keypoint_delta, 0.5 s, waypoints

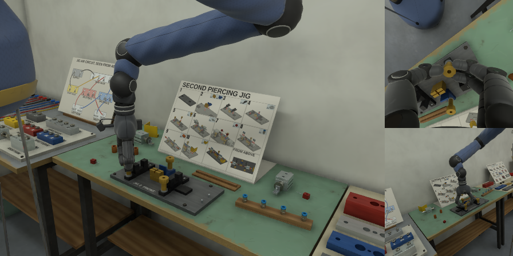R -195 462 915, 0 100 0, -26 0 97, 17, tips 0 -22 159, 15 16 160, -15 19 161. Base. Camera 521, 1 34 94, 100 -2 0

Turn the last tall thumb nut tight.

R500499500485501515514501486t500509496i500493496m500491496 B500500500
